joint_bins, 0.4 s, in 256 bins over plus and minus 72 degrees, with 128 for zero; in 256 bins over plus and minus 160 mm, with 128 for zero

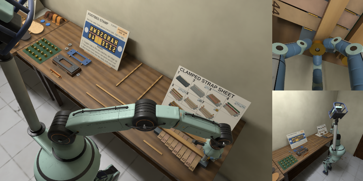R joints 55 60 48 7 66 -49, 377 -560 886, 0 -1 -100, 99 -14 0, 23, tips 0 -20 146, 17 10 146, -17 9 146. Torso joints 268. Base. Camera -167 -527 1954, 47 39 -79, 64 -77 0

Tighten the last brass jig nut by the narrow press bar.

128 128 129 129 128 218 16 128 128 128 128 128 128 129 128 127 128 128 128 128
